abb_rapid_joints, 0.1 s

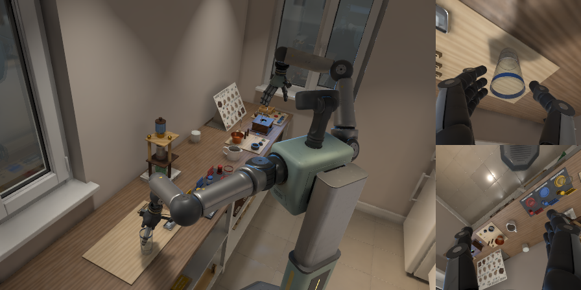R joints 156 11 -142 79 -84 67 39, 525 -193 562, 0 0 -100, 0 100 0, 126, tips 0 -75 145, 23 74 147, 0 74 147, -23 74 147. L joints 80 107 -98 115 -67 -18 65, 308 614 127, 13 22 -97, -86 51 0, 75, tips 0 47 145, 23 -46 147, 0 -46 146, -23 -46 147. Torso joints 792. Base. Camera -645 906 1198, 72 -47 -52, -50 -86 9
T_ROB_R: MoveAbsJ [155.5,11.4,-142.1,79.1,-83.7,66.5,39.4], vmax, fine, tool0;
T_ROB_R: g_MoveTo 126.1;
T_ROB_R: Set_thumb [0.0,-75.3,145.1];
T_ROB_R: Set_index [23.0,73.6,146.7];
T_ROB_R: Set_middle [0.0,73.6,146.7];
T_ROB_R: Set_ring [-23.0,73.6,146.7];
T_ROB_L: MoveAbsJ [79.7,106.9,-97.6,115.0,-66.9,-18.3,65.5], vmax, fine, tool0;
T_ROB_L: g_MoveTo 75.3;
T_ROB_L: Set_thumb [0.0,47.2,144.9];
T_ROB_L: Set_index [23.0,-45.8,146.8];
T_ROB_L: Set_middle [0.0,-45.9,146.5];
T_ROB_L: Set_ring [-23.0,-45.6,146.9];
Set_torso [791.9];
Set_base [0.0,0.0,0.0];

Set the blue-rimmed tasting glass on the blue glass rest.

T_ROB_L: MoveAbsJ [79.4,106.8,-98.1,114.8,-66.0,-18.4,65.3], vmax, fine, tool0;
T_ROB_L: g_MoveTo 76.1;
T_ROB_L: Set_index [23.0,-46.3,147.0];
T_ROB_L: Set_middle [0.0,-46.2,146.5];
T_ROB_L: Set_ring [-23.0,-46.0,146.9];
Set_base [0.1,0.0,0.0];
